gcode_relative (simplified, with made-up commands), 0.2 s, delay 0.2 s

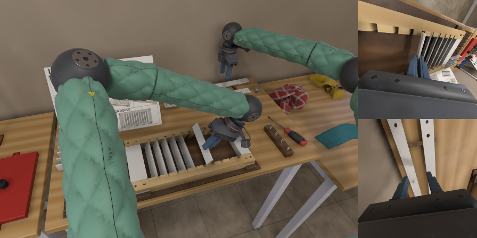R 997 -310 107, 0 1 -100, -100 -3 0, 47. L 613 -62 79, 7 57 -82, 1 82 57, 5. Base. Camera 139 194 736, 68 -21 -70, -29 -96 1

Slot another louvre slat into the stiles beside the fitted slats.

T2 G91 G1 X-0.9 Y1.6 Z-0.2 A0.0 B0.0 C0.0 S0.0
